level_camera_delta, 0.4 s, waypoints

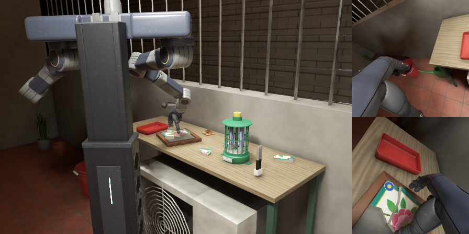R -23 510 1586, -1 100 6, -38 -6 92, 92, tips 15 -7 124, 24 100 125, 6 101 125, -10 40 66, -21 39 59. L -445 238 1569, 0 100 0, -8 0 -100, 96, tips 15 12 123, 21 -106 124, 4 -106 125, -13 -107 122, -28 -104 102. Base. Camera 568, -1 27 96, 100 3 0

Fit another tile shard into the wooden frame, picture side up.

R500484500500500500499t500500500i500500500m500500500r500500500l500500500 L500500500500500500500 B500500500
